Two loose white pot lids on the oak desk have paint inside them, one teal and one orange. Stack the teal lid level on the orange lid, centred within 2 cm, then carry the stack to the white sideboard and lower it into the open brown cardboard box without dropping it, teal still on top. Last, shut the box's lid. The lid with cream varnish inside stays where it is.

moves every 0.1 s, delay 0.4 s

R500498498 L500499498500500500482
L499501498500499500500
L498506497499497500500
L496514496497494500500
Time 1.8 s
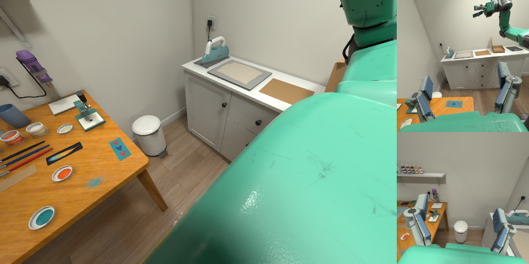C548 R507486368426507567567520572116e612532348 L406524285563507577578492437116e378487165

L493523495495490501500
L491531493494487501500
L489536492494484501500
L488540492493483501500
L488540492492483502500
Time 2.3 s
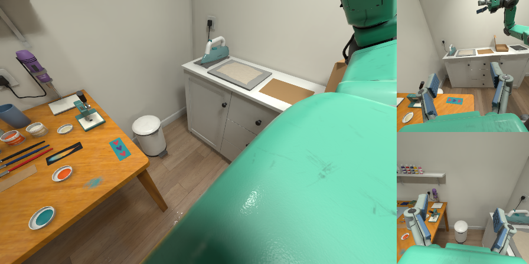C548 R507486368426507567567520572116e612532348 L405529285558510581581491443098e378489163

L494533495493487501500
L499521497496492500500
L496513495497494501500e489564484
L495510493497495501500e496547489
L495509495498495501500e498532493
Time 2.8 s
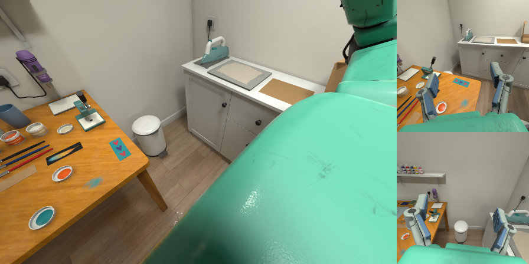C548 R507486368426507567567520572116e612532348 L399549282532522592594487470098e371504154

L497509497499495501500
L497509498499495500500
L496512497498495500500
L493522496496491501500
L490534494494486501500
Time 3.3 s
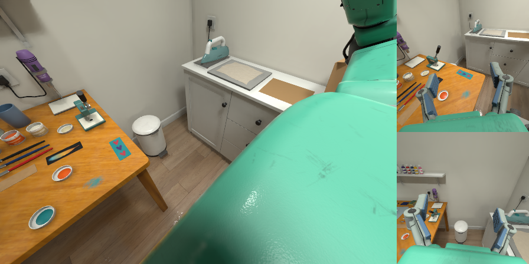C548 R507486368426507567567520572116e613533348 L397556280522527594597487481098e367532147

L487540493493483501500
L486540494492482501500
L487541494492482502500
L487541493493483502500
L488540491493483501500
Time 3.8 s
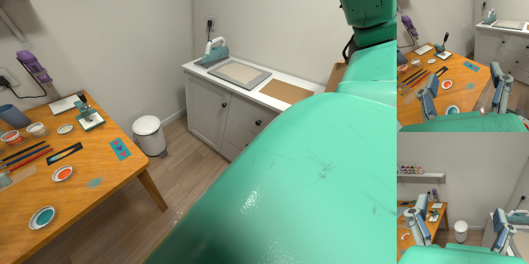C548 R507486368426507567567520572116e613533348 L393569279506535594599487499098e367544146

L490540490492482501500
L491540490492482502500
L491539490492483502500
L492535491493485501500
L493530492494487501500
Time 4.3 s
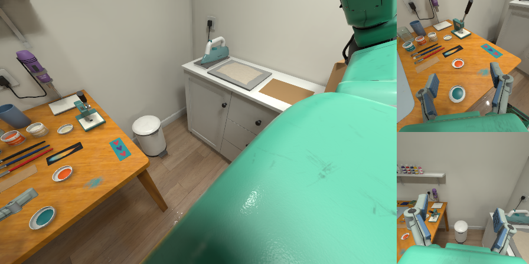C548 R507486368426507567567520572116e613532348 L386592275476547585594491532098e367557150

L495522494495490501500e503517512
L497513496497494501500
L499505497498497500500
hold
hold
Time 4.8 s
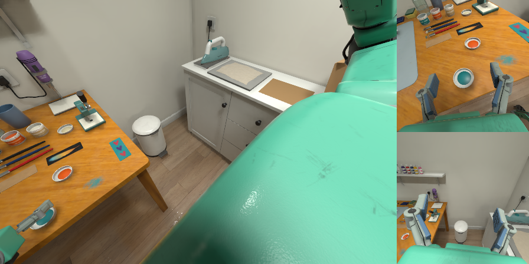C548 R507486368426507567567520572116e613532348 L382611271454556569582499557098e368567158

hold
hold
hold
L500498498
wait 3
L498503501
L496509503
L493517506501500500500
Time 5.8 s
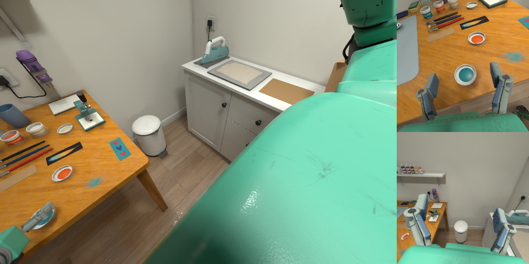C548 R507486368426507567567520572116e612532348 L381613270451558565580500560098e369570160

L492522508
L493523507
L495519505
L497513502
L499507500
hold
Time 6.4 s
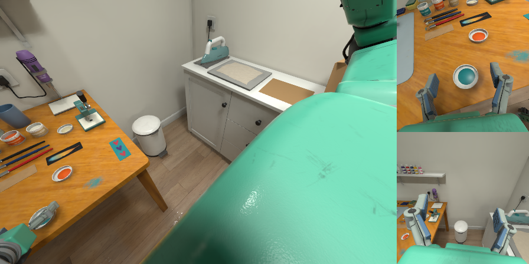C548 R507486368426507567567520572116e612532348 L378620273451557566580500560098e370573162

hold
L500498499500500500460
L500499498500500500460
L500499499500500500460
hold
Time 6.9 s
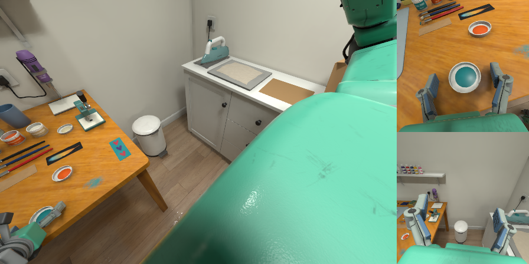C548 R507486368426507567567520572116e612532348 L377626275451557566580500560098e371575163

L500498499500500500476
hold
hold
L500499499501500500493
L500499499501500500504
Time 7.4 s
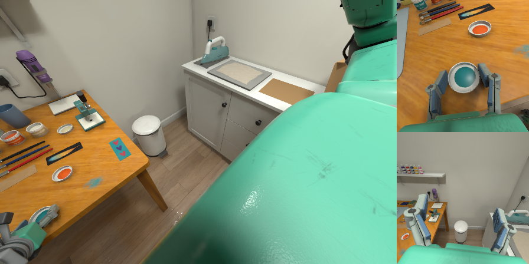C548 R507486368426507567567520572116e612532348 L377626275451557566580500560062e371575163

L500499499500500500500
hold
hold
hold
hold
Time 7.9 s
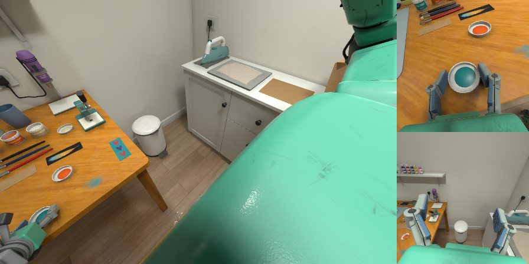C548 R507486368426507567567520572116e612532348 L377626275451557566580500560062e371575163

hold
L500494500
L499489503
L497485511500502500500
L496483520500504500500
L495485527500505500500
L495488529500505500500
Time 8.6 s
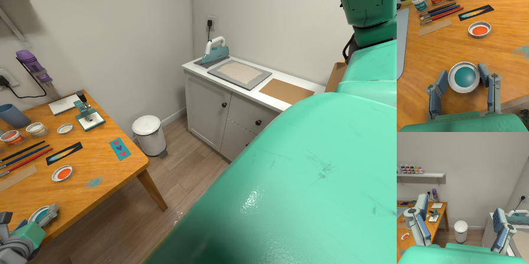C548 R507486368426507567567520572116e612532348 L377625275451557566580500560062e371575163

L496492523500505500500
L497495515500504500500
L499497507
L500498502e501504501
Le502505500
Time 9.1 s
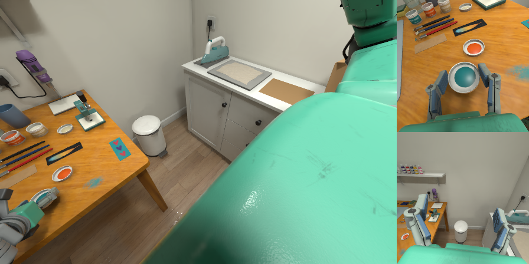C548 R507486368426507567567520571116e612532348 L374619287455557569584500554062e368571171

hold
hold
L499500504
L497500512
L495501525
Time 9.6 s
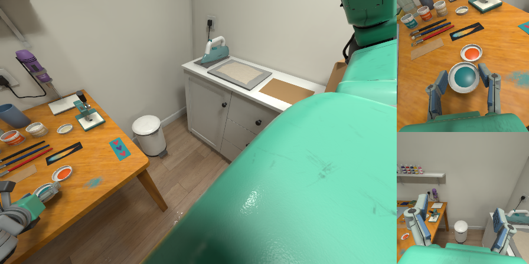C548 R507486368426507567567520572116e612532348 L374618291457557570586500552062e368571174

L493502534
L493503536
L493503532501500499500
L495505521
L497507511
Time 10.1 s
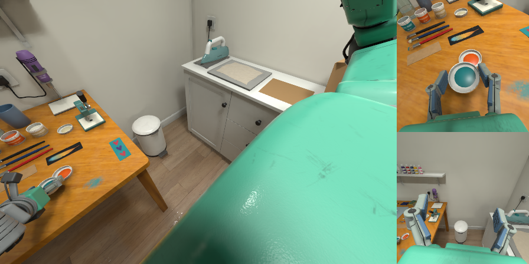C548 R507486368426507567567520572116e612532348 L372619298457557570585500552062e369572179

L500507503
L500504500500500500522
L500501499
hold
hold
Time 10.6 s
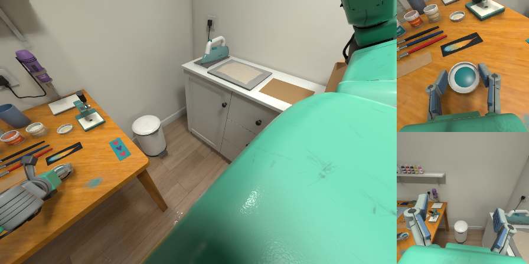C548 R507486368426507567567520572116e612532347 L369623311458557570585499552062e371573192

hold
hold
L500501498
L500504499501500501500
L500505499
L500504499
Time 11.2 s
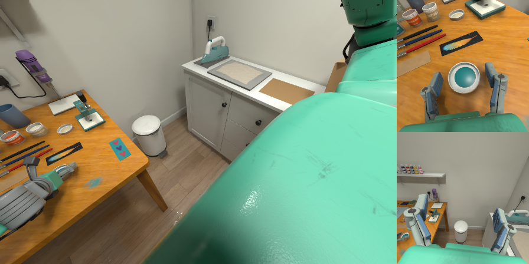C548 R507486368426507567567520572116e612532347 L369624311458557570585499552084e372574192

L500502499
hold
hold
L500498499500500500470
hold
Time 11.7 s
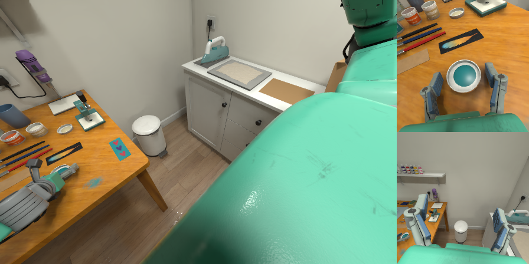C548 R507486368426507567567520572116e612532347 L369626311457557570585500552084e372575192

hold
hold
hold
hold
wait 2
L500493499500500500490
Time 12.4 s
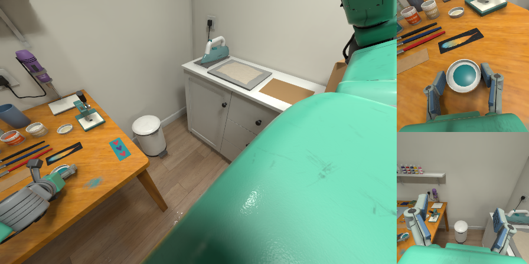C548 R507486368426507567567520572116e612532347 L369626311457557570585500552062e372576192

L501487499
L502479498
L505473496500501500500
L513467493500502500500
L522466490500503500500e495489496
L532468487500504500500
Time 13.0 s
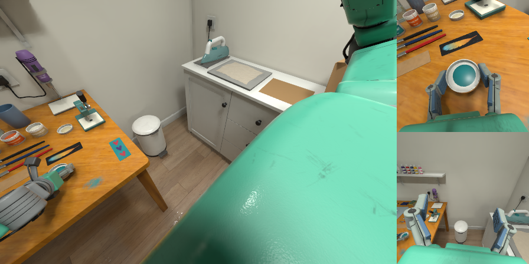C548 R507486368426507567567520572116e612532347 L370623311457557570586500552062e372574192

L539471484500504500500
L542472483500505500500
L544472483500505500500
L544473482499506500500
L545473482499506500500e500495508
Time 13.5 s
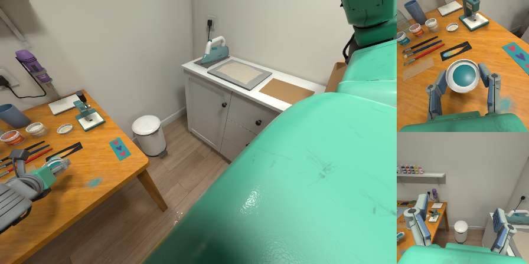C548 R507486368426507567567520572116e612532347 L381607306461557572588500548061e369568190

L545473483500505500500
L544473483500505500500
L539475484500505500500
L533479486500504500500
L524485490500503499500
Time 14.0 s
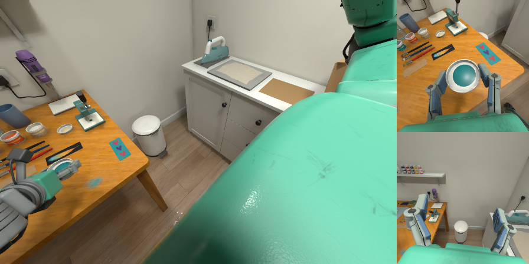C548 R507486368426507567567520572116e612532348 L404593298468557576592500539061e367563190

L516490494500502500500
L508495496
hold
hold
hold
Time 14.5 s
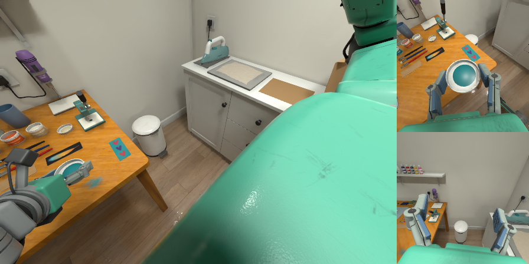C548 R507486368426507567567520572116e612532348 L421582291474557578595500532061e368560197

hold
B500499498
B501498495
B501496492
B501495490
B501494488
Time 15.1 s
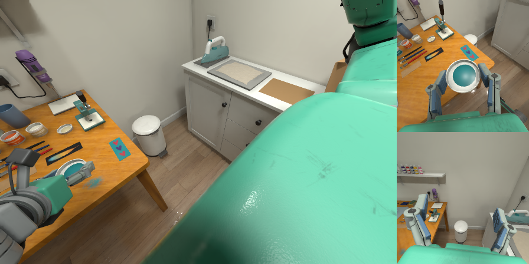C548 R507486368426507567567520572116e612532348 L422582291474557578595501532061e368560199

B501494486
B501493485
B502493484
B502492483
B502492482
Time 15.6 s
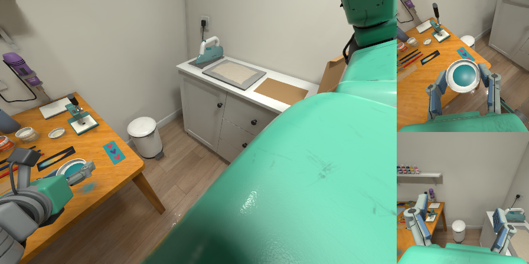C548 R507486368426507567567520572116e612532348 L422582291474557578595501532061e368560198

B502492483
B501493484
B501493485
B501494486
B501495488
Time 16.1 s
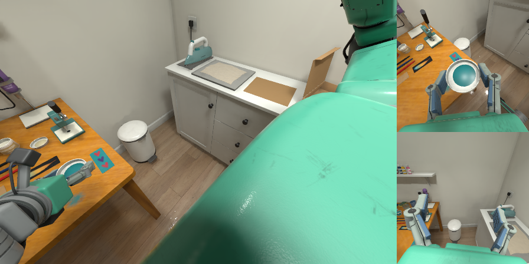C548 R507486368426507567567520572116e611532348 L422582291474557578595501532061e368560198

B501496491
B501496493
B501498495
hold
B500498496
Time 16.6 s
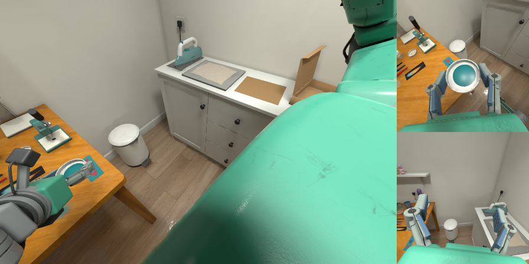C548 R507486368426507567567520572116e611532347 L422582291474557578595501532061e368560198

B501495490
B502491482
B503488474
B503484466
B503481459
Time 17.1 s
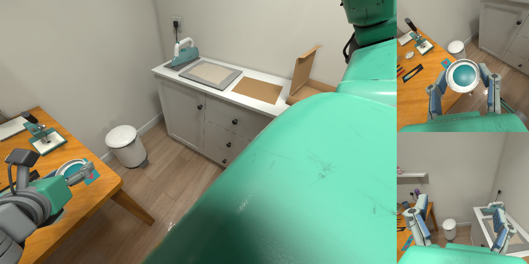C548 R507485368426507567567519572116e612532348 L422582291474557578595500532061e368560198

B504478453
B505475446
B505472440
B505470435
B505468430
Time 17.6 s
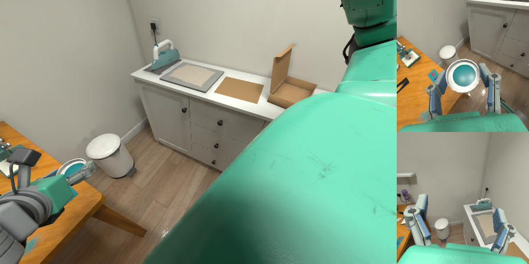C548 R507485368426507567567519572116e610532349 L422582291474557578595500531061e369560196

B505465425
B506463422
B506462419
B506462416
L501498499500500500500 B505461415
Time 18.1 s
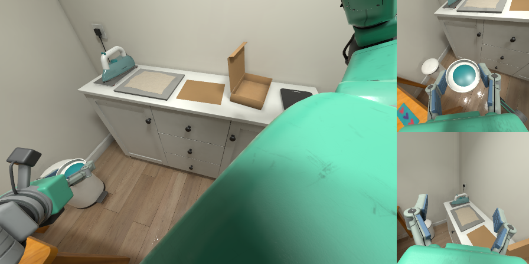C548 R507485368426507567567519572116e609532349 L422582291474557578595500531061e369560194

B506461414
B506460415
B506461415
B505461417
B505463419
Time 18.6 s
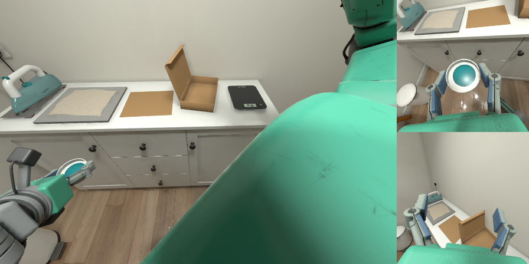C548 R507486368426507567567520572116e608532349 L422582291474557578595500531061e368560193

L500498497 B506464422
B506466425
B505467430
B505470435
B505472440
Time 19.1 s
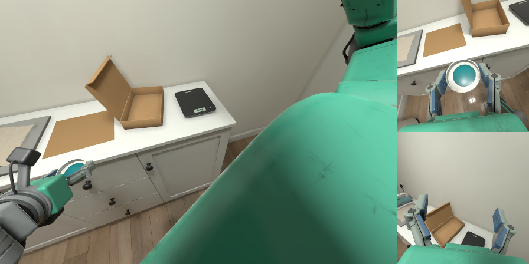C548 R507486368426507567567520572116e608532349 L422582291474557578595501531061e368560193

B504475446
B504478452
B504481459
B503485466
B502488474
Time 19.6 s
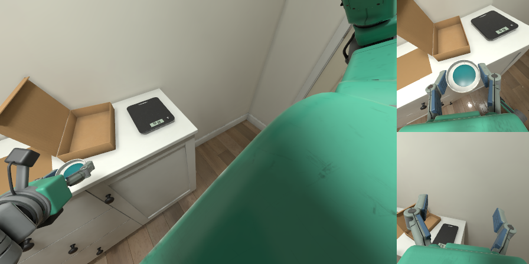C548 R507486368426507567567520572116e609532348 L422582291474557578595501532061e368559194

B502492481
B501495489
hold
hold
hold
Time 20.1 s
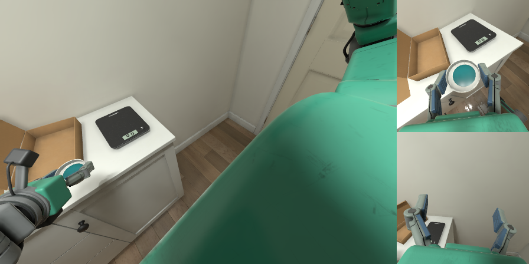C548 R507486367426507567567520572116e610531347 L422582290474557578595501532061e367560196

hold
hold
hold
hold
hold
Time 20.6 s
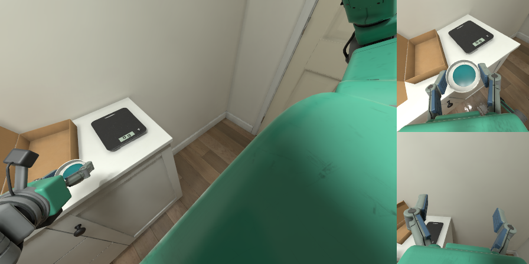C548 R507485367426507567567519572116e612531348 L422582291474557578595500532061e368560198

L495499501500499500500
L488500505500498500500
L478502511500496500500
L469504515500495500500
L461505520501494500500
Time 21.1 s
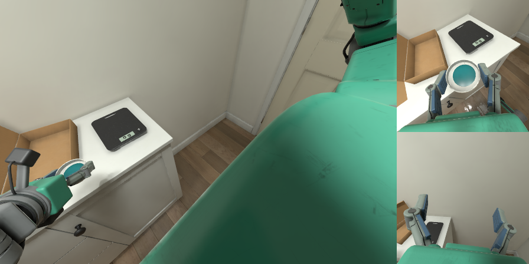C548 R507486368426507567567520572116e612532348 L422582291474557578595500532061e368560199

L456505522501494500500
L453505523500494500500e499501496
L452505524500495500500
L453506524501496500500
L454506524501496500500
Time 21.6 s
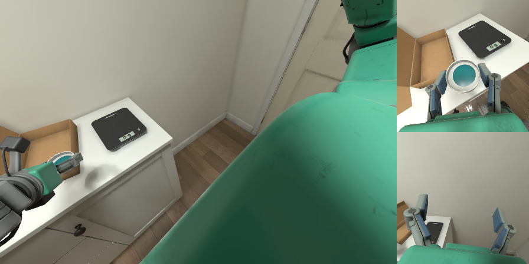C548 R507486368426507567567520572116e612532348 L407585299467557575592500540061e367559196

L454506523501496500500
L455505523500496500500
L458505521500496500500e504501513
L465504518501497500500e504502512
L475503512501498500500e503501509
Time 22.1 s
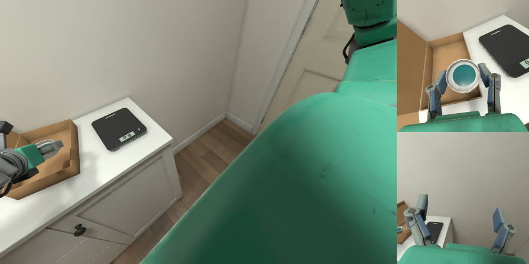C548 R507486368426507567567520572116e612532347 L381589313461557572588500548061e367558196

L485500507500499501500e503502508
L494499502e502502505
Le501501503
L500498499
hold
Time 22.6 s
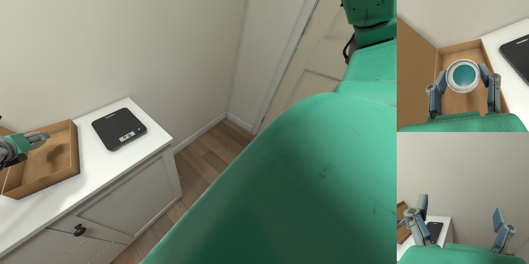C548 R507486368426507567567520572116e612532347 L363591322457557570585500552061e369557201

L500499499
L498502502
L495506506
L492512510501499500500
L491518512
L492524511
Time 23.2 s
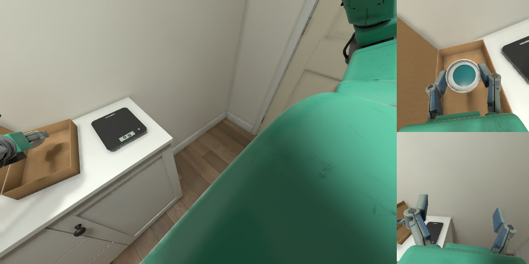C548 R507485368426507567567520572116e612532347 L362591323457557570585500553061e369558202

L493527508
L496526504
L499520501
L501512498
L500506498
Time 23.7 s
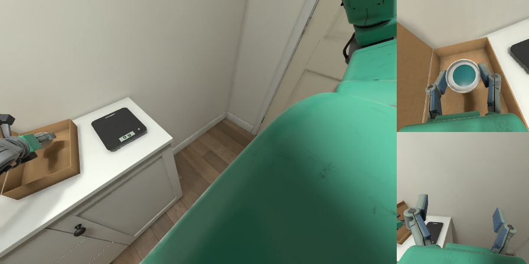C548 R507485368426507567567520572116e612532347 L358601329456557569585500553061e372561207

hold
hold
hold
hold
hold
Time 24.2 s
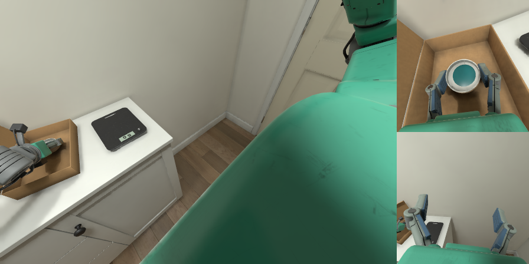C548 R507485368426507567567520572116e612532347 L357610330456557570585500553061e374566208

L501498498
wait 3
L500500499
L500502499
L500504499
L500504498
L500504498
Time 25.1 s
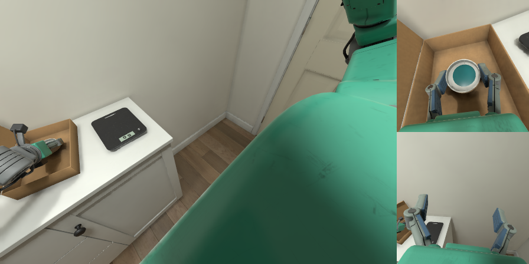C548 R507485368426507567567520572116e612532347 L357610330456557570585500553061e374566208

L500504499
L501504499
L501505499
L500499499500500500500
hold
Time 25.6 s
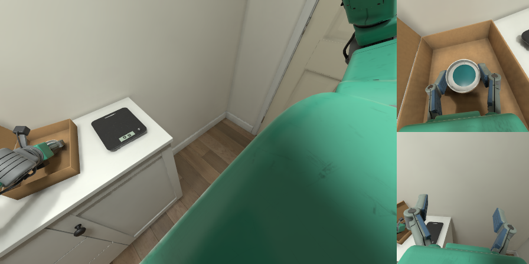C548 R507485368426507567567520572116e612532347 L357612330456557570585500553061e374567208

hold
hold
hold
hold
L500499498500500500522
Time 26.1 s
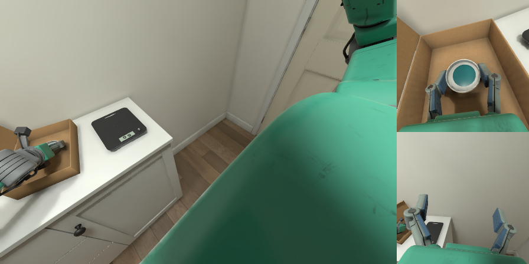C548 R507485368426507567567520572116e612532347 L357613330456556570585500553061e374567208

L501499498
hold
L500498499
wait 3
L501493497
L502486495
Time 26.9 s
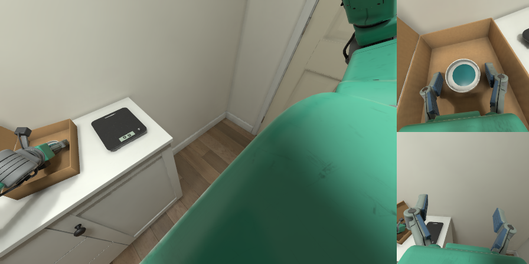C548 R507485368426507567567520572116e612532347 L357613330456557570585500553084e374568208

L504476490
L506469484
L507465475499499499500
L508466466499498499460
L508469459499496499460
L509472454499494499460
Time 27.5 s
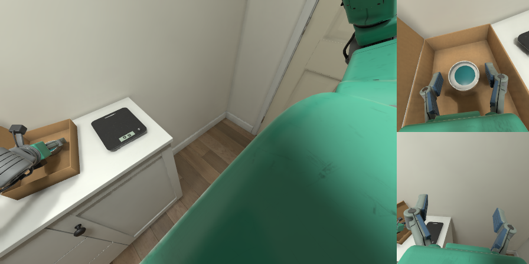C548 R507485368426507567567520572116e612532347 L358608328456557570585500553084e373565206

L509473453499492499500e492492471
L509474452498489499460
L509475452497488498468
L507474453498488498500
L500475455498490499500
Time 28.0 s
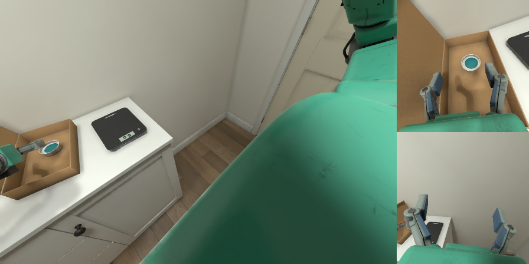C548 R507485368426507567567520572116e612532347 L362591310453558567582499558082e366557192

L492477459498491499500
L484480466499494499500
L479485473499497499500e500493475
L480489482499498500500
L486493489
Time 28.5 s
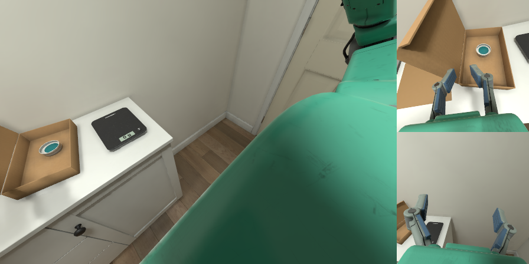C548 R507485368426507567567520572116e612532348 L366578286443561555569499572032e363551178

L493496495
hold
hold
hold
hold
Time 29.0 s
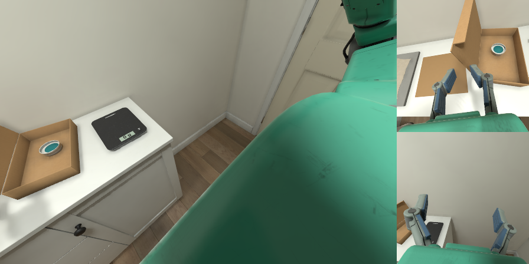C548 R507485368426507567567520572116e612532348 L358572274440562551565500576032e363547167

hold
L500499498
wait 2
L496499503
L492500508
L488500514501500500500
L488499518501500501500
L499497520499500504500
L514496522496501507500
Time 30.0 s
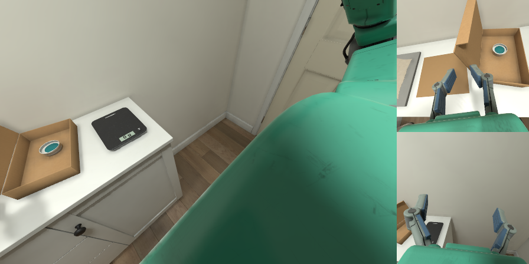C548 R507485368426507567567520572116e612532348 L356571275440562551565500576032e363546167

L529498524494501510500e503502544
L537501524493500512500
L541509523493499513500
L539514522493499513500
L535521515492500513500
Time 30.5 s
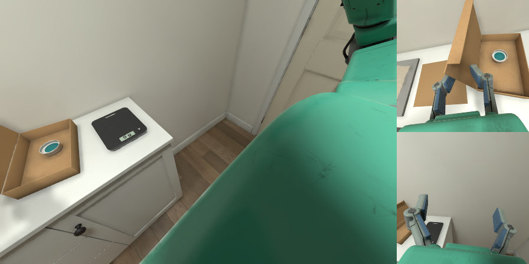C548 R507485368426507567567520572116e613532348 L355571285437560550565505576032e363546178

L531526507492500513500
L527531501495500509500
L522533499497500505500
L517532498
L513528498
